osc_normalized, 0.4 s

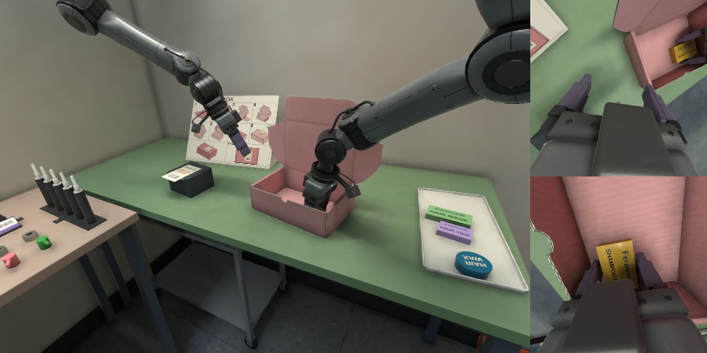R 278 -72 21, 4 20 -98, 98 -19 0, 64. L 347 196 159, 21 -37 -90, -70 -70 13, 94. Base. Camera -307 -278 445, 77 47 -44, 49 -87 -7

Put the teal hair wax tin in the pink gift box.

[-0.002, -0.025, 0.562, 0.003, -0.003, -0.056, -0.36, 0.000, 0.000, 0.000, 0.000, 0.000, 0.000, -1.00, 0.000, 0.000, 0.000]
